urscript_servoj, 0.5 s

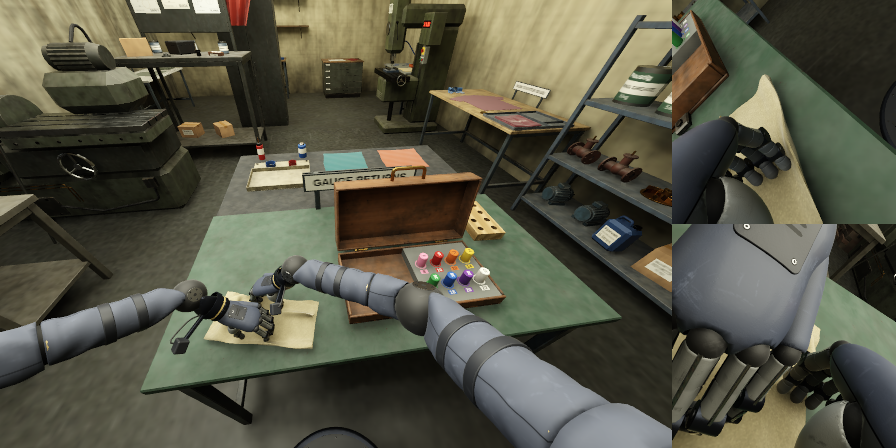R joints 56 -8 -86 53 72 -41 -22, 491 214 16, 1 2 -100, 19 98 2, 55, tips 14 12 124, 21 82 125, 4 82 125, -12 83 121, -28 85 109. L joints 47 63 -82 100 106 -45 -75, 394 235 16, 1 -2 -100, 1 100 -2, 56, tips 15 -11 124, 21 -81 125, 4 -82 125, -13 -82 122, -27 -85 109. Torso joints 824. Base. Head 0 42. Camera 132 -1 683, 74 0 -67, 0 -100 0
servoj([0.9847, -0.1432, -1.5087, 0.9336, 1.2492, -0.7099, -0.3869]) # right
rq_move(109) # right
set_thumb([0.014, 0.012, 0.124]) # right
set_index([0.021, 0.082, 0.125]) # right
set_middle([0.004, 0.082, 0.125]) # right
set_ring([-0.012, 0.083, 0.121]) # right
set_little([-0.028, 0.085, 0.109]) # right
servoj([0.8141, 1.1052, -1.4276, 1.7443, 1.8445, -0.7805, -1.3081]) # left
rq_move(108) # left
set_thumb([0.015, -0.011, 0.124]) # left
set_index([0.021, -0.081, 0.125]) # left
set_middle([0.004, -0.082, 0.125]) # left
set_ring([-0.013, -0.082, 0.122]) # left
set_little([-0.027, -0.085, 0.109]) # left
set_torso([0.824])
set_base([0.000, 0.000, 0.0000])
set_head([0.0026, 0.7327])

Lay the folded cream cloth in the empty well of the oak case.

servoj([0.9798, -0.1454, -1.5083, 0.9231, 1.2539, -0.7073, -0.3963]) # right
rq_move(147) # right
set_thumb([0.015, 0.018, 0.124]) # right
set_index([0.021, 0.073, 0.125]) # right
set_middle([0.004, 0.074, 0.125]) # right
set_ring([-0.012, 0.074, 0.121]) # right
set_little([-0.028, 0.074, 0.109]) # right
servoj([0.8097, 1.1012, -1.4267, 1.7333, 1.8553, -0.7826, -1.3226]) # left
rq_move(145) # left
set_thumb([0.015, -0.018, 0.124]) # left
set_index([0.021, -0.073, 0.126]) # left
set_middle([0.004, -0.074, 0.125]) # left
set_ring([-0.013, -0.074, 0.122]) # left
set_little([-0.027, -0.075, 0.109]) # left
set_base([0.000, 0.000, 0.0001])
set_head([0.0052, 0.7329])
